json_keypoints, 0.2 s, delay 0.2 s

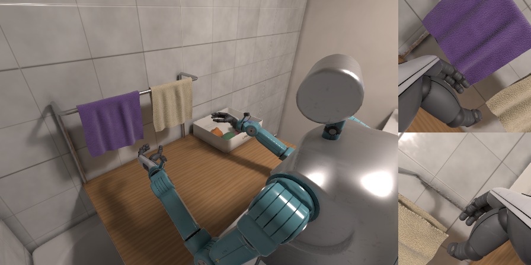R 660 -191 259, 61 79 7, 79 -61 -5, 45, tips 15 17 124, 21 77 126, 4 77 125. L 640 214 260, 62 -79 7, -79 -61 6, 44, tips 15 -17 124, 21 -77 125, 4 -77 125. Base. Camera -27 539 762, 64 -57 -51, -67 -74 -1
{"right": {"points": [586.4, -285.2, 250.3, 634.4, -170.9, 260.7, 686.0, -211.0, 257.2], "thumb": [14.8, 16.6, 123.9], "index": [21.2, 76.9, 125.7], "middle": [3.9, 77.2, 125.0]}, "left": {"points": [566.6, 308.1, 251.9, 615.1, 194.1, 261.6, 665.8, 233.6, 258.0], "thumb": [14.9, -17.3, 124.3], "index": [21.2, -76.6, 125.3], "middle": [3.9, -76.7, 125.4]}, "base": [0.0, 0.0, 0.000]}

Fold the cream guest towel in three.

{"right": {"points": [594.1, -281.7, 250.9, 645.8, -170.4, 260.7, 689.5, -204.2, 257.7], "thumb": [14.8, 21.6, 123.9], "index": [21.2, 70.9, 125.1], "middle": [3.9, 72.2, 125.0]}, "left": {"points": [574.8, 306.9, 250.9, 624.9, 194.8, 260.5, 669.6, 228.6, 257.9], "thumb": [15.0, -20.6, 124.3], "index": [21.2, -72.6, 125.3], "middle": [3.9, -72.7, 125.4]}, "base": [0.0, -0.3, 0.000]}
